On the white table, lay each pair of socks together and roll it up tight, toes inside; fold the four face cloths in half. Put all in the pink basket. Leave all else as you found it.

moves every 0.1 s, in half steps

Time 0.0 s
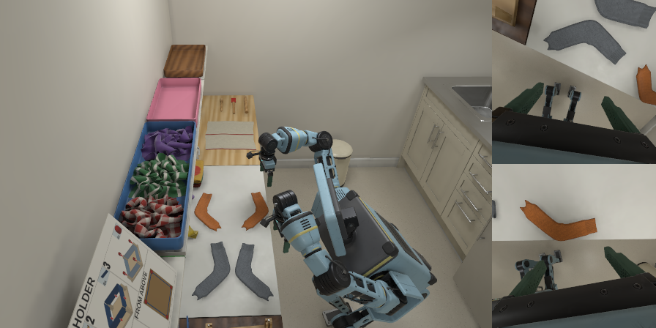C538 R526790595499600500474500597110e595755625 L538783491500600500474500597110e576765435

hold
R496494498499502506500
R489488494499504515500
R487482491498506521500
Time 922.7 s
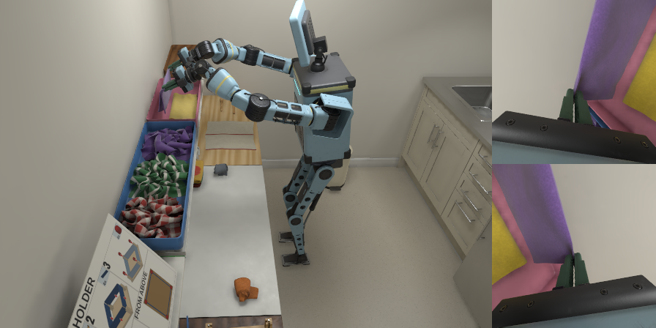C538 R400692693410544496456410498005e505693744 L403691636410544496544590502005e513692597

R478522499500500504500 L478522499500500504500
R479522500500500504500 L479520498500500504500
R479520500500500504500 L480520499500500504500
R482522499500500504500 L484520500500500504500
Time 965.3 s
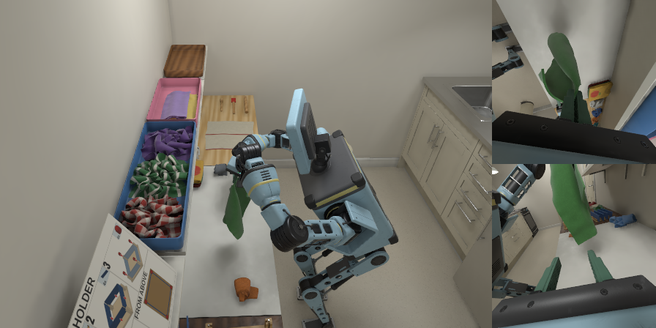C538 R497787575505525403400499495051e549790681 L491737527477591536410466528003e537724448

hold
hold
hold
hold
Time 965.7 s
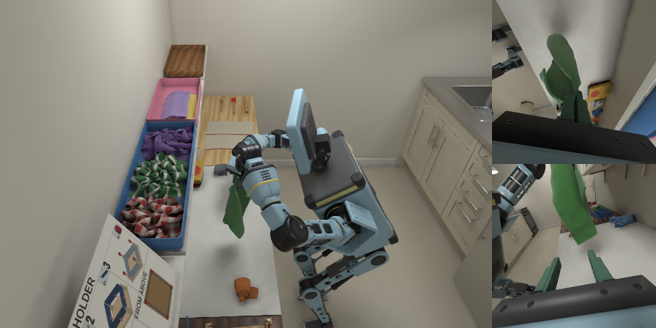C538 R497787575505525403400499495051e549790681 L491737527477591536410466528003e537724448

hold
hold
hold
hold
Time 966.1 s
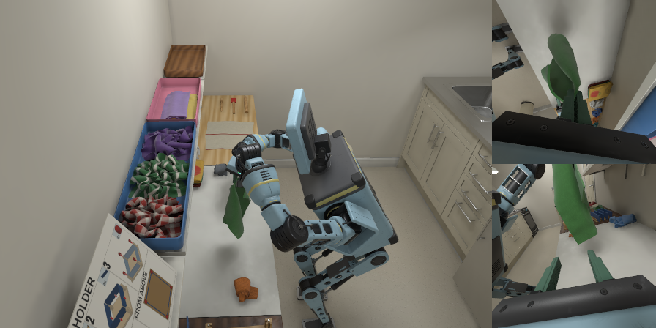C538 R497787575505525403400499495051e549790681 L491737527477591536410466528003e537724448

hold
hold
hold
hold
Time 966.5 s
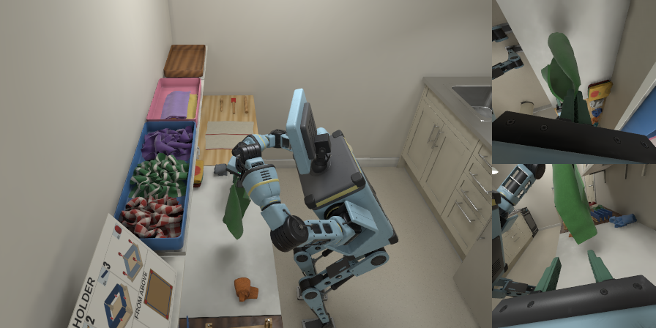C538 R497787575505525403400499495051e549790681 L491737527477591536410466528003e537724448

hold
hold
hold
hold
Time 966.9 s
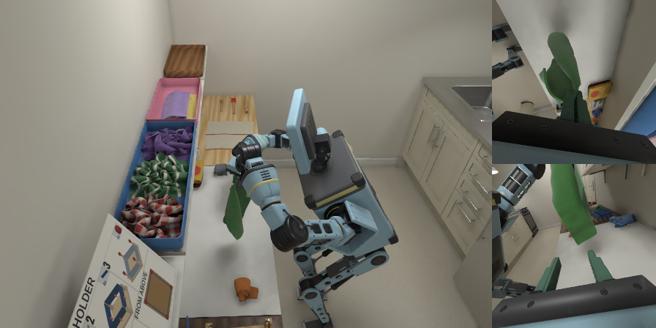C538 R497787575505525403400499495051e549790681 L491737527477591536410466528003e537724448

hold
hold
hold
hold
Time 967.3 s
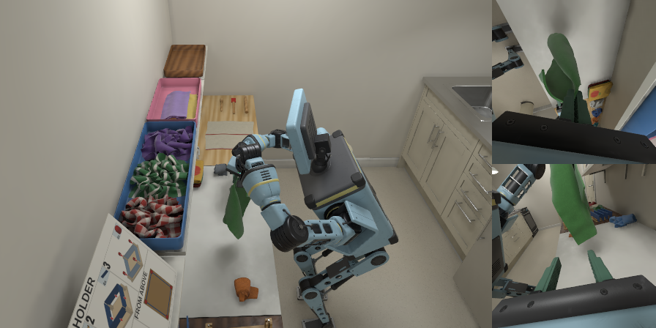C538 R497787575505525403400499495051e549790681 L491737527477591536410466528003e537724448

hold
hold
hold
hold
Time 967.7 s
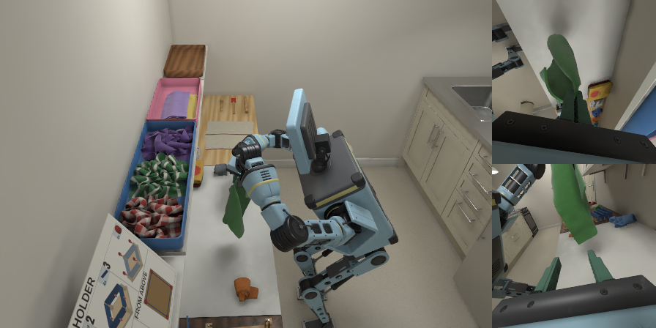C538 R497787575505525403400499495051e549790681 L491737527477591536410466528003e537724448

hold
hold
hold
hold
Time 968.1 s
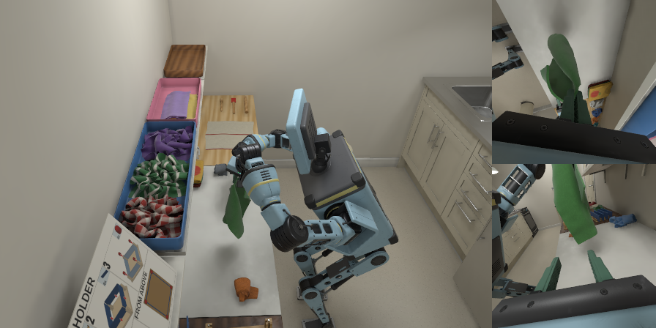C538 R497787575505525403400499495051e549790681 L491737527477591536410466528003e537724448

hold
hold
hold
hold
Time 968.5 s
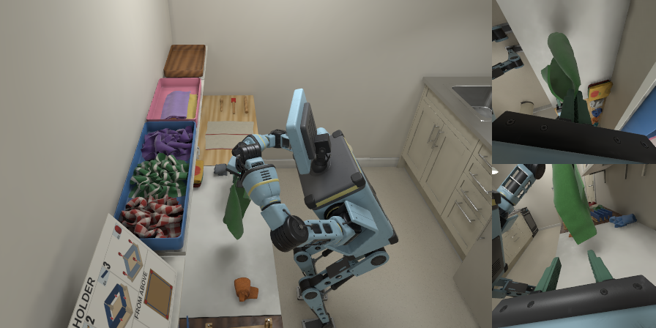C538 R497787575505525403400499495051e549790681 L491737527477591536410466528003e537724448

hold
hold
hold
hold
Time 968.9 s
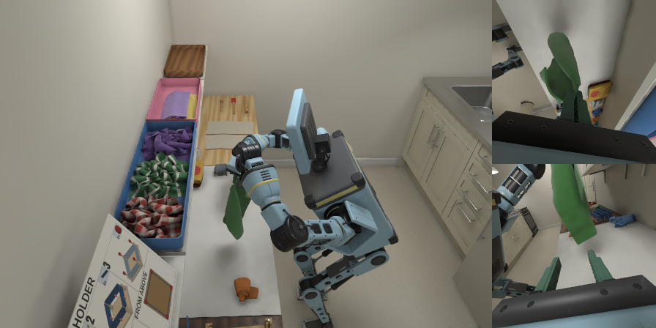C538 R497787575505525403400499495051e549790681 L491737527477591536410466528003e537724448

hold
hold
hold
hold
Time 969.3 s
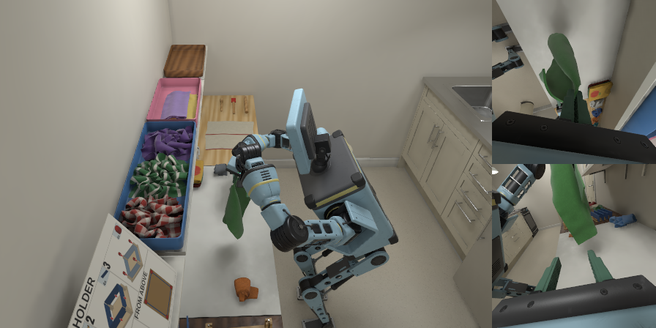C538 R497787575505525403400499495051e549790681 L491737527477591536410466528003e537724448

hold
hold
hold
hold
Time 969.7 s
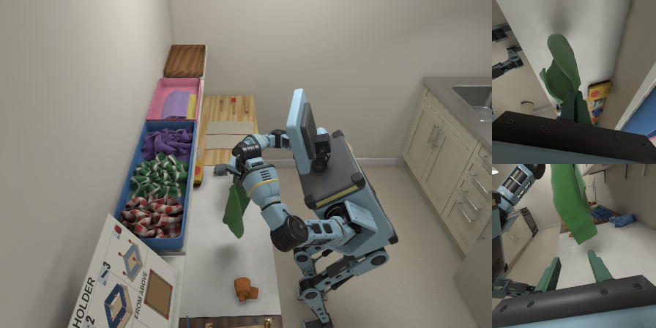C538 R497787575505525403400499495051e549790681 L491737527477591536410466528003e537724448

hold
hold
hold
hold
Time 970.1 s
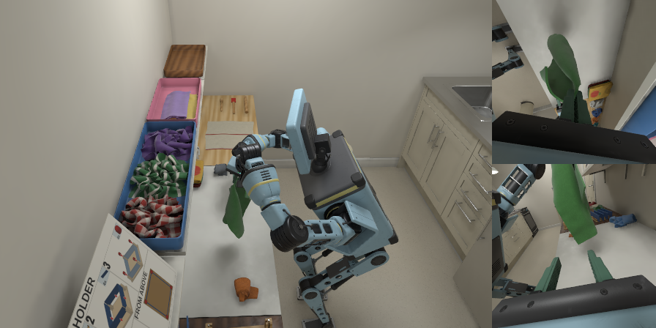C538 R497787575505525403400499495051e549790681 L491737527477591536410466528003e537724448

hold
hold
hold
hold
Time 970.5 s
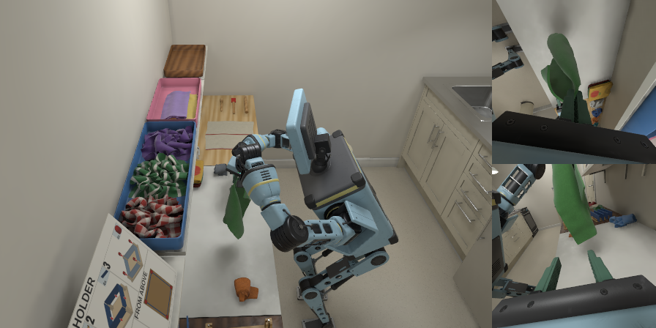C538 R497787575505525403400499495051e549790681 L491737527477591536410466528003e537724448

hold
hold
hold
hold
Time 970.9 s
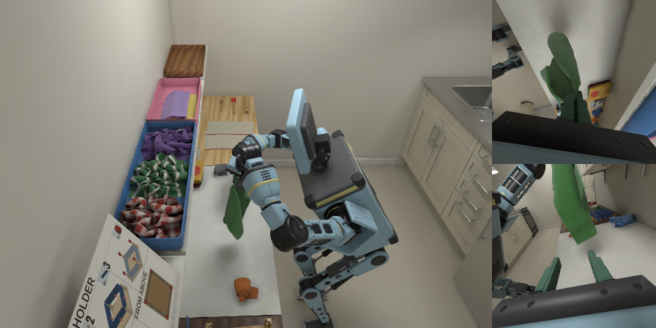C538 R497787575505525403400499495051e549790681 L491737527477591536410466528003e537724448

hold
hold
hold
hold
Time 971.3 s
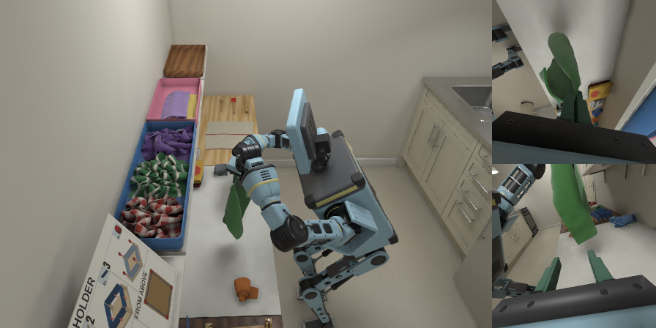C538 R497787575505525403400499495051e549790681 L491737527477591536410466528003e537724448

R497492494500500500497
R492480485503500499496
R487470477504500500500
R483464473507500499496
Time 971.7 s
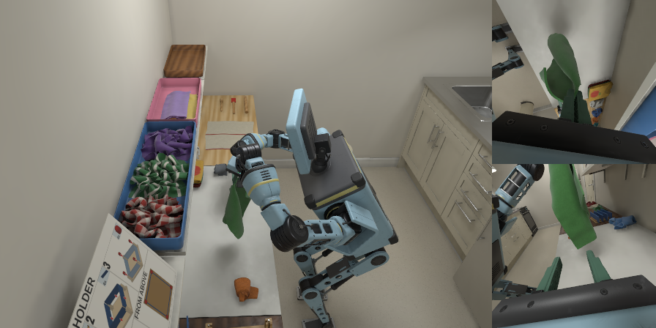C538 R495783572505527404400499495043e545789679 L491737527477591535410466528003e537724448

R482462470507500499500e459476478
R482460470506500501500
R481462472506500501500
R481462472505500498495
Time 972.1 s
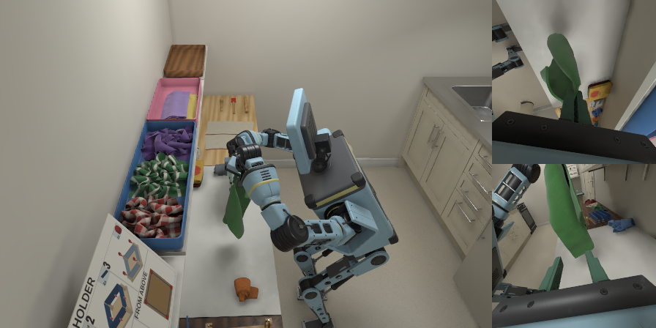C538 R491774565505532405400500495038e536784674 L491737527477591535410466528003e537724448

R484460471505502498500
R484460471506502501500
R482460470506500501500
R481462472507500499496
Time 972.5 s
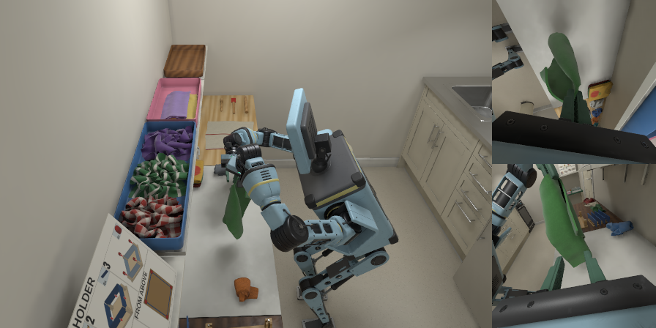C538 R487765559505536407400500495034e528779667 L491737527477591535410466528003e537724448

R481462472507500499500
R483462473504500500500e470462471
R487468477504500500500e478468477
R491478484
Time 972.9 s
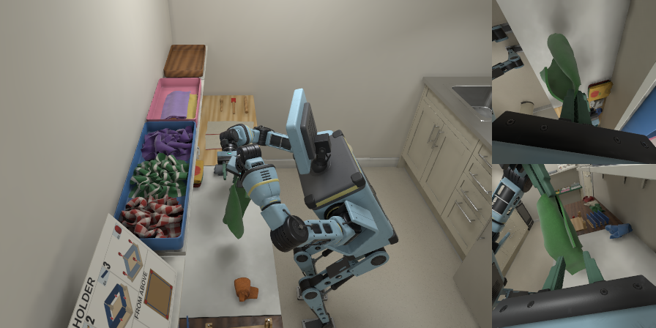C538 R484758553505540409400500495034e522772661 L491737527477591535410466528003e537724448

R496490491
R498498499500500500497
hold
hold
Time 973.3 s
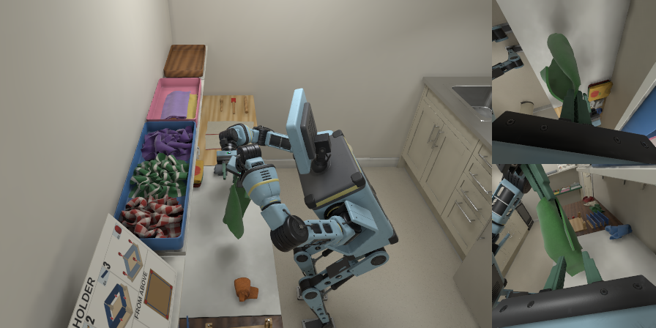C538 R484757553505540409400501495031e521771659 L491737527477591535410466528003e537724448

hold
hold
hold
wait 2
R499502493
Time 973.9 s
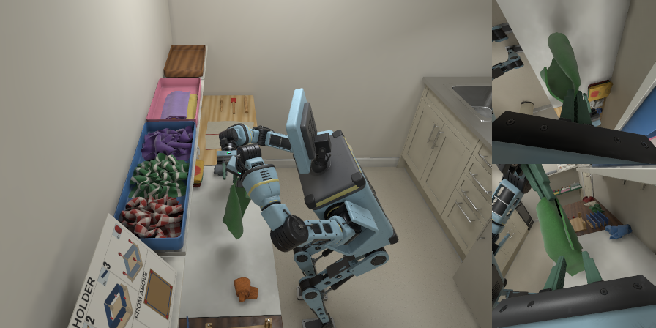C538 R484757553505540409400500495031e521771659 L491737527477591535410466528003e537724448

R500506487
R501508478
R501510473502502501500
R502510471
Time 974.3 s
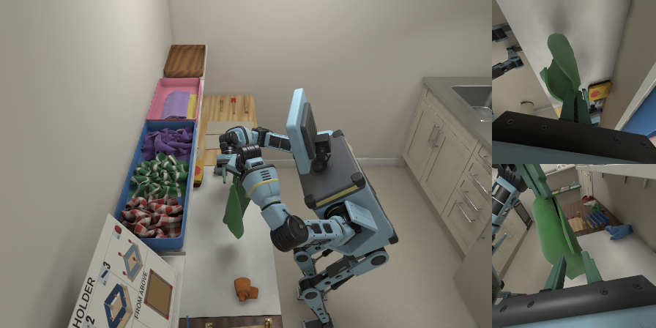C538 R484759548504541409400500496031e520771657 L491737527477591535410466528003e537724448

R502510471499500502500
R502512471
R499514472
R501512473
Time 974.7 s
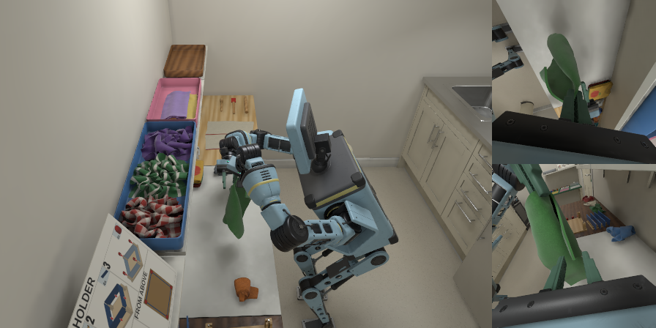C538 R484762541504541409400499495031e518773653 L491737527477591535410466528003e537724448

R501512473
R500508479
R500506487
R501504494
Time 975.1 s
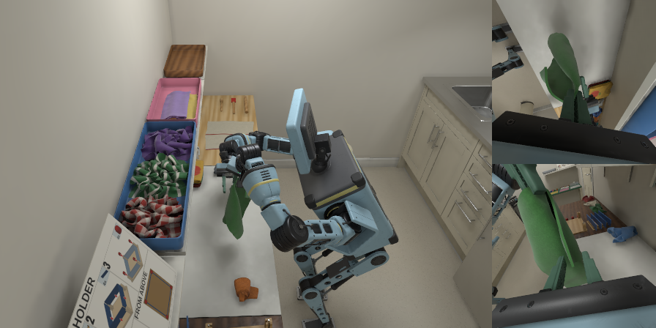C538 R484764537504541409400499495031e516773650 L491737527477591535410466528003e537724448

R501502498
hold
hold
R500500500500500500496
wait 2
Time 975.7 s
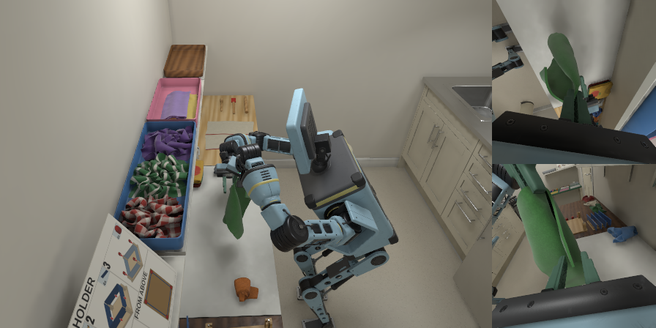C538 R484764537504541409400499495027e516774650 L491737527477591535410466528003e537724448

R500500500500500500497
hold
R500500500500500500496
hold
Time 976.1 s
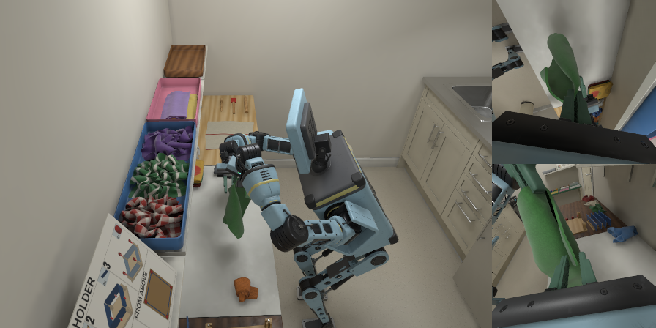C538 R484764537504541409400499495020e516774650 L491737527477591536410466528003e537724448

R500500500500500500496
hold
R500500500500500500496
hold
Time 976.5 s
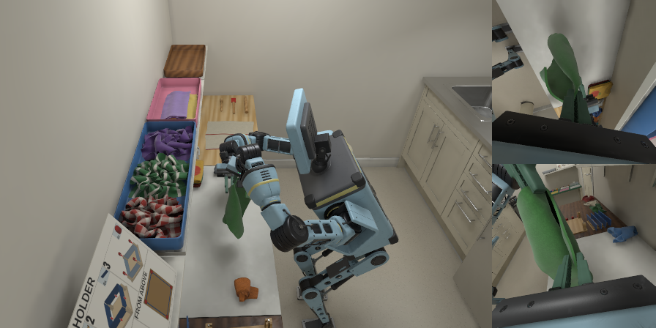C538 R484764537504541409400499495012e516774650 L491737527477591535410466528003e537724448

R500500500500500500497
hold
hold
R500500500500500500497
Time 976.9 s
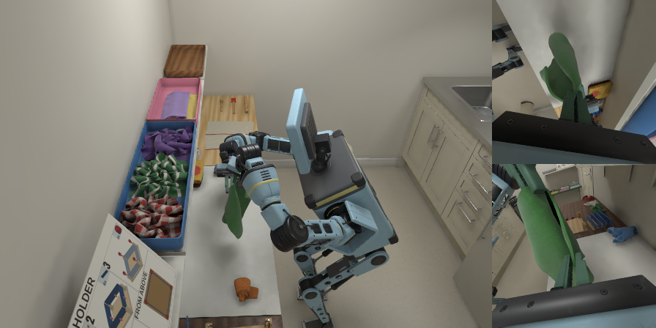C538 R484764537504541409400499495004e516774650 L491737527477591536410466528003e537724448

hold
hold
hold
R500500500500500500497
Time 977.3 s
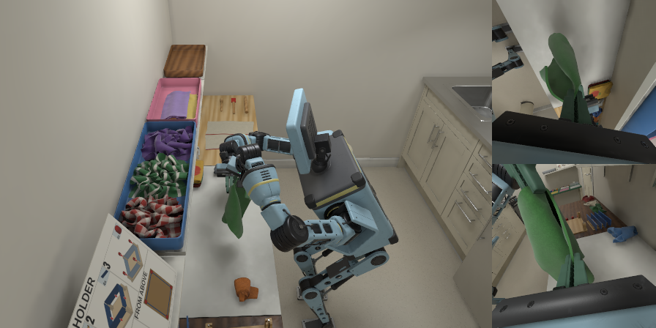C538 R484764537504541409400499495003e516774650 L491737527477591536410466528003e537724448

hold
hold
R500500500500500500506
hold
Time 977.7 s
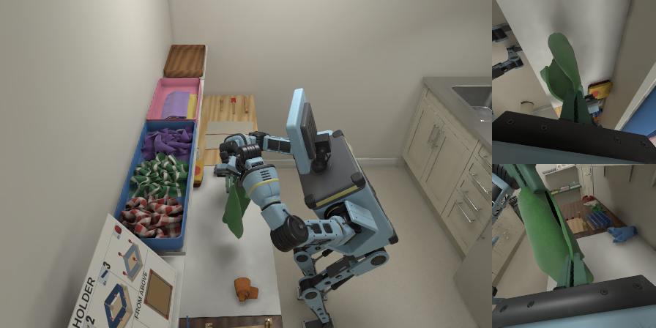C538 R484764537504541409400499495003e516774650 L491737527477591535410466528003e537724448

hold
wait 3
R500500504503502499500e502488508 L499500502497506501500
R500500509504502500500 L499502502495514504500
R500498513505502503500 L500504504493520510500
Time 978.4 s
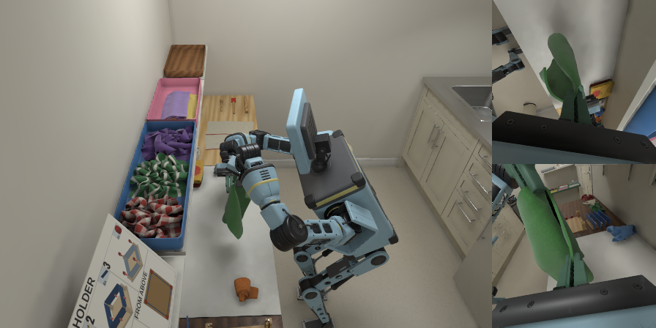C538 R484764538503542409400499496003e517772651 L491737527478591535412466533003e536724448

R500498513505502503500 L500506504492524511500
R500498516506504501500 L497506505492528511500
R500500516508504502500 L497506505492528511500
R500498516508504502500 L497506505491528513500
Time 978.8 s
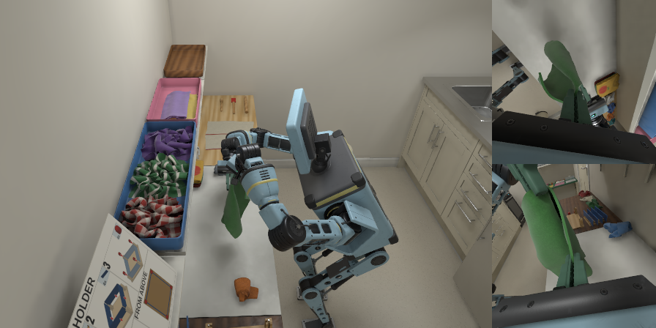C538 R484763542500546411400498499003e518769654 L491739528477591534424461552003e535725449

R500498516508504502500 L497506505491528513500
R500498516508504502500 L497506505491528513500
R499498515508502502500 L497506505492528511500
R498498517507502504500 L497506505492528511500e499500502
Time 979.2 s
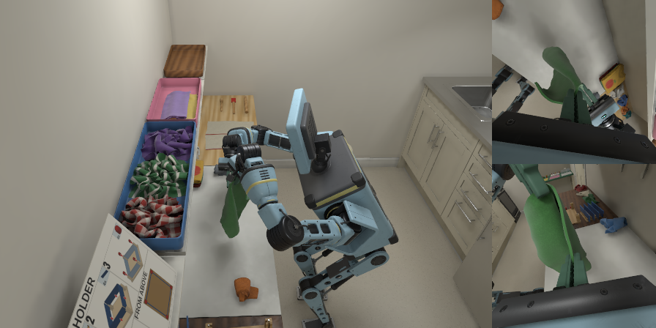C538 R484763545497551414400496501003e518767655 L490740530475591532440459569003e534726450

R499500518507504504500 L497506505492528511500
R502500517508504502500 L500506504491528513500
R500498516506504501500 L498506504491528513500
R499498515506504501500 L497506505492528511500
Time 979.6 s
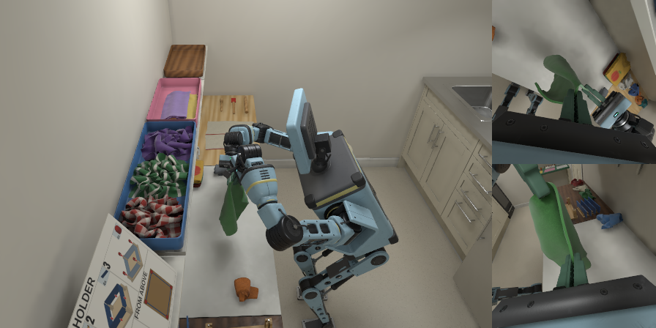C538 R484763548494555417400494503003e520765658 L490741530473591532458459581003e533727451

R499498515508504502500 L497506505492528511500
R500498516508502502500 L497506505491528513500
R500498516507502504500 L499506506491528513500
R500498516507504504500 L499506506492528511500
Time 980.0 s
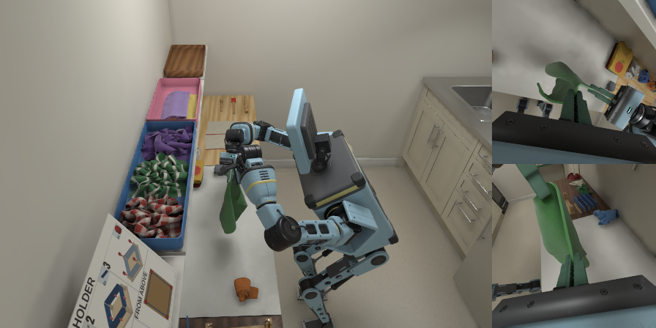C538 R484762552491560420400492506003e521762659 L489743532472591531483463591003e532728451

R499498515507506504500 L497506505492528511500
R499498515509504505500 L497508505489526512500
R499498515509504505500 L496508507488526514500e500496504
R500498513509506505500e507478508 L496508507487526511500
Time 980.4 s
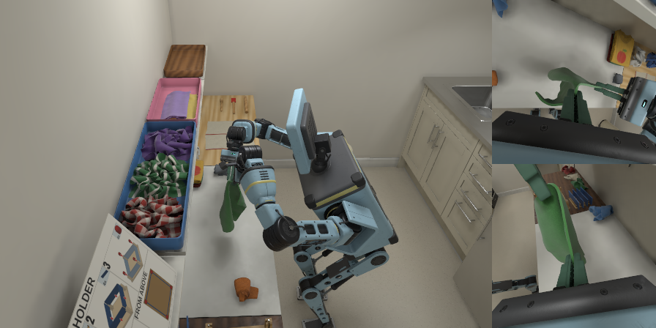C538 R483762556486564425401488509003e522760661 L488744533469590530505470595003e531729452

R500498513509506505500 L497510505487526511500
R497496514511504506500 L497510505486526513500
R497498514511504506500 L499510506486526513500
R500496513509504505500 L498510508487526511500
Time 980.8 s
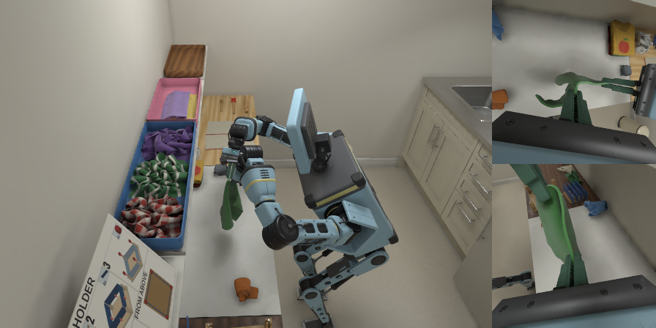C538 R483761558481568429402484511003e523756662 L488746534467591527523480595003e530729454

R500498513509506505500 L496510507489526512500
R499498515509506505500 L496508507488526514500
R499498515509504505500 L497508505486526513500
R499496515509504505500 L499510506487526511500
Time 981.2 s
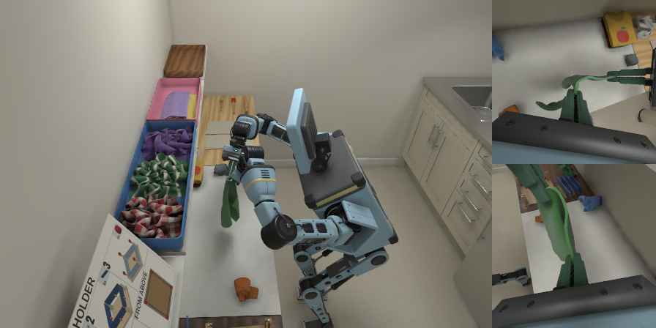C538 R483761562475572435403479514003e524753663 L487748536463590525545494589003e529730455

R500496513511504506500 L498510508487526511500
R500496513511506506500 L496510507486526513500
R498498512508506506500 L496510507486528513500
R498498512508504506500 L496510507489528512500
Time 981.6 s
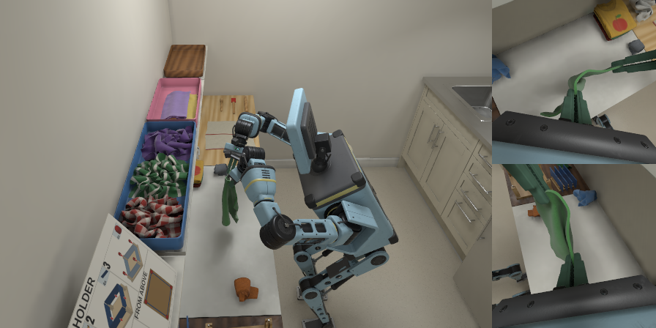C538 R482760565470575441405474516003e525751664 L486751537460589523562508578003e528731456

R498498512508504506500 L498508508489526512500
R498498512508504506500 L496508507486524513500e501496503
R501498512510504507500 L496510507484526512500e502492505
R501496512510504507500 L497508505484526512500e499498506
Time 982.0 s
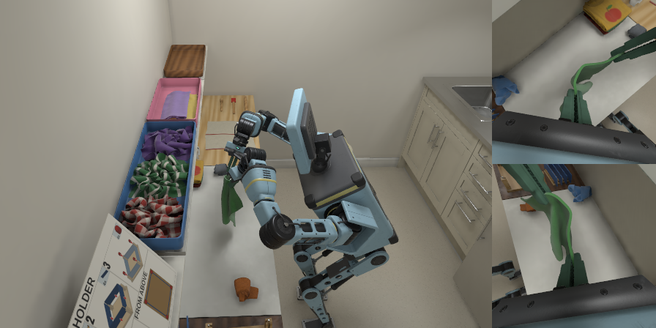C538 R482759568464577447407468517003e525749664 L485753539457587522575521563003e528731456

R500496509508504506500 L497508505484524512500
R498498508508504506500 L494508506485524510500
R497498510508504506500 L494508506484526509500
R499498511508504506500 L494508506483526511500
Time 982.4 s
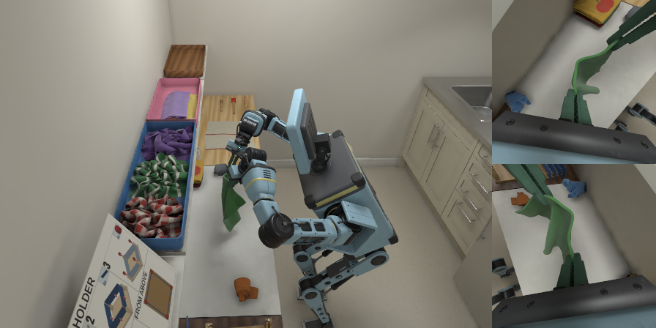C538 R482759570459578453409462517003e526747664 L484755540454586520583534545003e527732458

R499498511510504507500 L496510507484524512500
R499496511510504507500 L496510507484524512500
R500496509508504506500 L497508505484524512500
R501498507506504506500 L497506505488520510500
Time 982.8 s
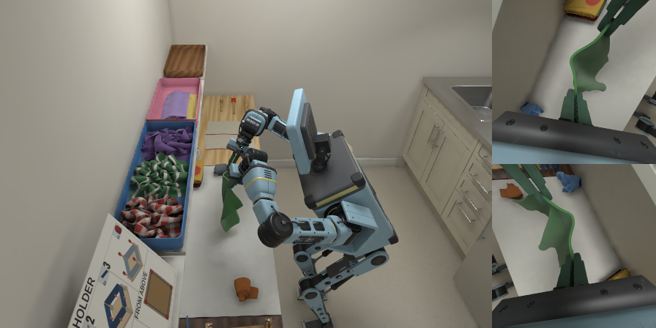C538 R482758572453578459412456518003e526745664 L484757542450585519586546524003e527732459

R499500506 L498504504493514505500
R500500504502500501500 L499502502496506503500
hold
hold
